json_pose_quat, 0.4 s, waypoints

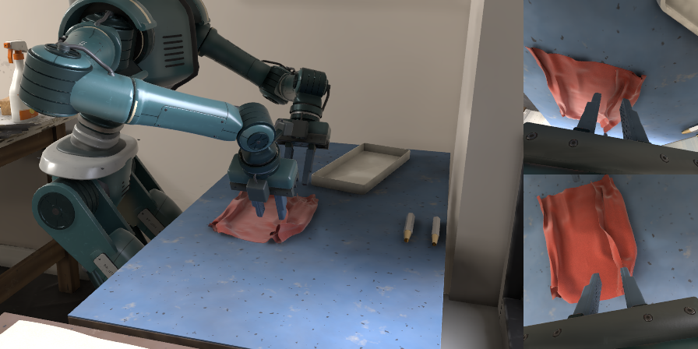R 369 -295 52, 8 50 -86, 99 -17 0, 30. L 396 -107 52, -8 -50 -86, 99 -15 -1, 30. Base. Camera 502 -1342 475, -13 94 -32, 99 15 1
{"right": {"position": [0.369, -0.295, 0.052], "rotation": [0.169, -0.738, -0.622, -0.198], "gripper": 0.030}, "left": {"position": [0.396, -0.107, 0.052], "rotation": [0.168, 0.730, 0.632, -0.201], "gripper": 0.030}, "base": [0.000, 0.000, 0.000]}

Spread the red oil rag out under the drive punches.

{"right": {"position": [0.384, -0.287, 0.028], "rotation": [0.123, -0.750, -0.633, -0.143]}, "left": {"position": [0.403, -0.114, 0.027], "rotation": [0.120, 0.743, 0.643, -0.142]}}
